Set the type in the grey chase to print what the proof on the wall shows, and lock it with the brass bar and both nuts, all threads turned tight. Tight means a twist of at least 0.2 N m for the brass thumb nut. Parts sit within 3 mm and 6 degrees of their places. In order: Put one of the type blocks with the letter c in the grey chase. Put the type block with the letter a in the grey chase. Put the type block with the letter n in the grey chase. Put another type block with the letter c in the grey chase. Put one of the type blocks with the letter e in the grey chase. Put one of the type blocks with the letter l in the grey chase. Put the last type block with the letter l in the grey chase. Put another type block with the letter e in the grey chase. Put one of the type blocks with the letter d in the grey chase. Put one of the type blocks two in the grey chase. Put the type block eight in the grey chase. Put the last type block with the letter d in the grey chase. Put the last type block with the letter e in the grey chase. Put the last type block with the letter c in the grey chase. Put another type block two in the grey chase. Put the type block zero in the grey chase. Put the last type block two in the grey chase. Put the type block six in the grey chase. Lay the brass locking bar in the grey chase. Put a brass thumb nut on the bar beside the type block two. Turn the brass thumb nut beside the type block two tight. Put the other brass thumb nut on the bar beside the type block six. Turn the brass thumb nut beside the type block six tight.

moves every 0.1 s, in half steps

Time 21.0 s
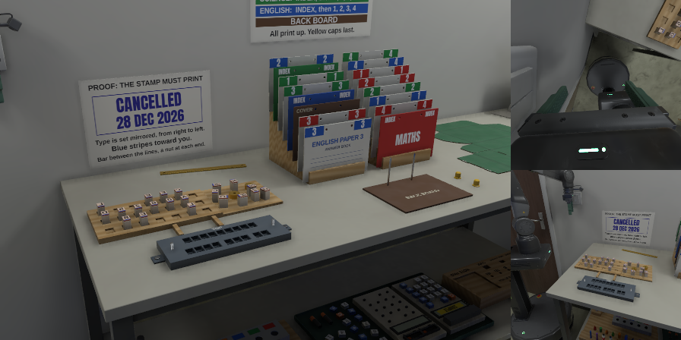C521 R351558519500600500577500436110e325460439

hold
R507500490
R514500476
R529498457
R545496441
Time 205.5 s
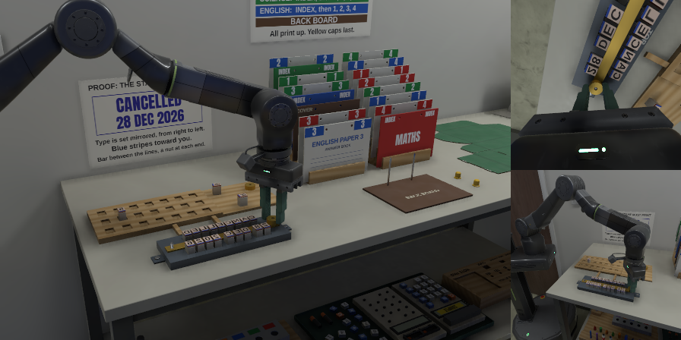C521 R510614481500600501421500561024e426515473

R497498498500518500500
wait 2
R497498498500498500510
R498498499498498499507
hold
R498498499500500500500
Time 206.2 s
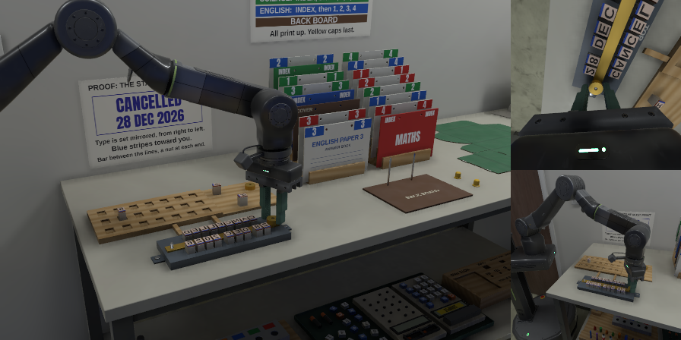C521 R510614481500600500423500563034e426515473

R496498499500494500500
R497490501500462500500
R497482501500424500500
R497486501501402498500
R497494501501394498500
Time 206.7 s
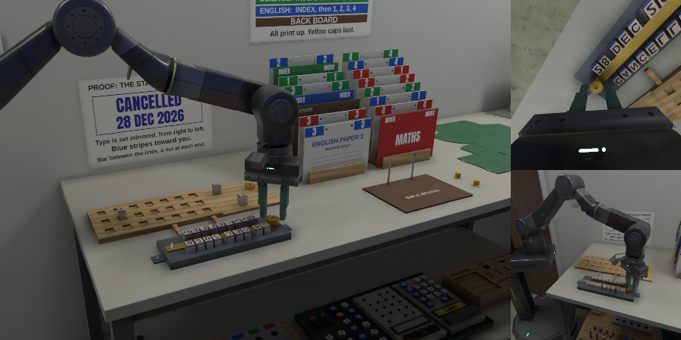C521 R510612481500600500402500521031e425514472

R497498501500392500500
R498498499498392499500
R498498499498392499500
R497496501500390500500
R497498501500390500500
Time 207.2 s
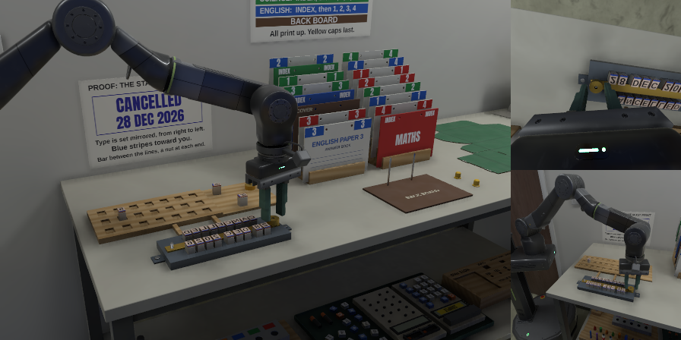C521 R510612481500600500430500428031e425514473

R497498501500392500500
R496498499500392500500
R497498501500390500500
R498496499500390500500
R498498499500392500500
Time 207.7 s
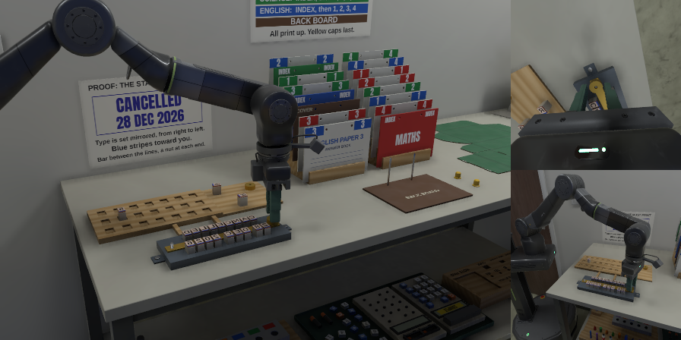C521 R510612481500600500524500403031e425514472

R498498499498392499500
R497498501498390499500
R497496501500390500500
R497498501500392500500
R498498499500392500500
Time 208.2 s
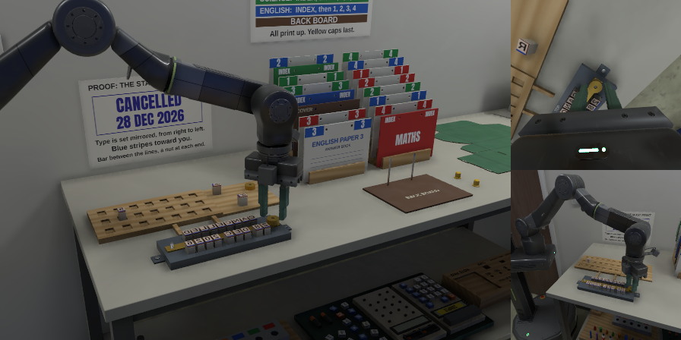C521 R510612481500600500595500469031e425515473

R496498499500390500500
R496498499500390500500
R497498501500392500500
R498498499501392498500
R498498499501390498500
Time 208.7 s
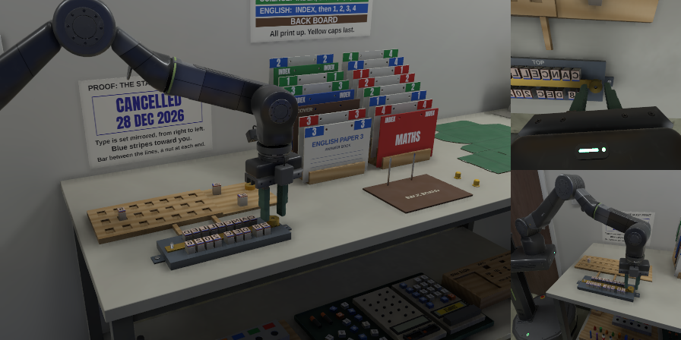C521 R510613481500600500577500564031e425515472

R498496499500390500500
R497496501498394499500
R497498501498406499500
R497500501500422500500
R497506501500454500500
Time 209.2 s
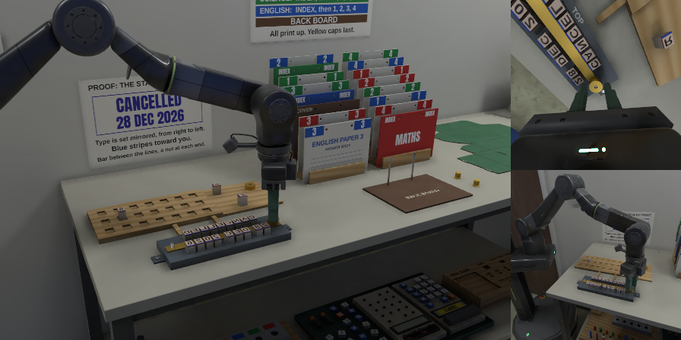C521 R510613481500600500497500600031e425515473

R498512499500484500469
hold
R497502501
hold
hold
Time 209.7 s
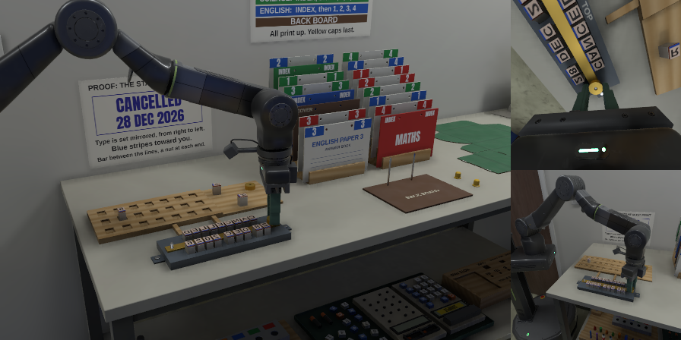C521 R510614481500600500490500599024e426516473

hold
R496498499501506498500
R496498499501538498500
R496498499500576500500
R496498499500598500500
R496498499502606501500
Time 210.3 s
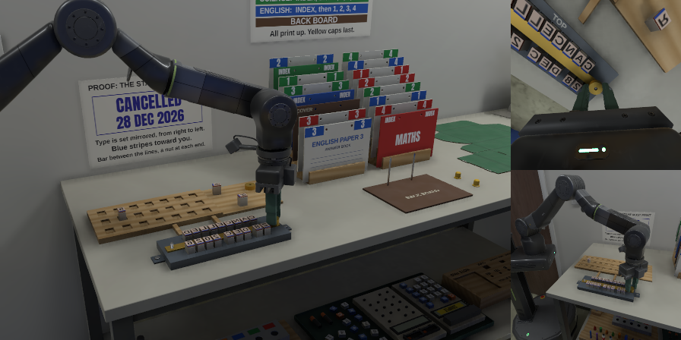C521 R510614480501600500536500593024e426515473

R497498501502610501500
R497498501500610500500
R497498501500608500500
R497498501500608500500
R497498501500610500500
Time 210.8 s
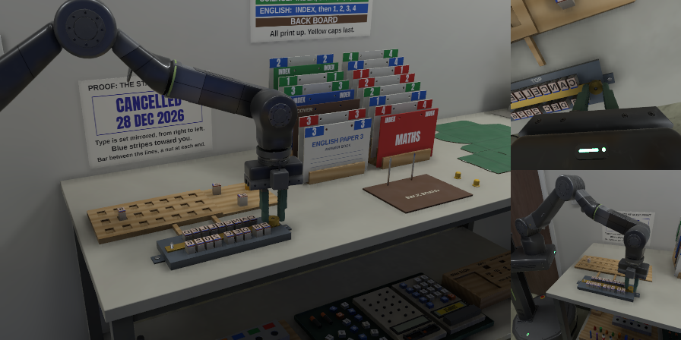C521 R510614480500600500596500529024e426515473

R497498501500610500500
R499498502501608498500
R499498502501608498500
R499498502501610498500
R499498502501610498500
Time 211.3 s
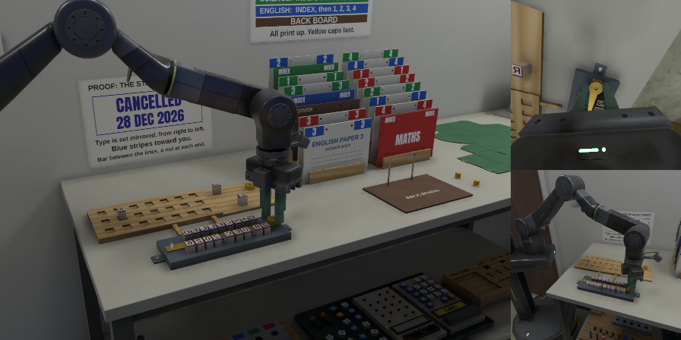C521 R509614480500600500568500427024e426515473

R499498502501608498500
R500498500501608498500
R500498500501610498500
R500498500501610498500
R500498500501608498500
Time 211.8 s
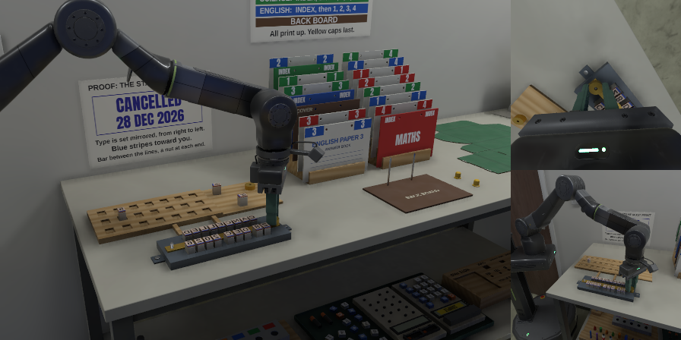C521 R509615481500600500474500404024e426515473

R500498500501608498500
R500498500501610498500
R498498499500608500500
R498498499500598500500
R499498497500584500500
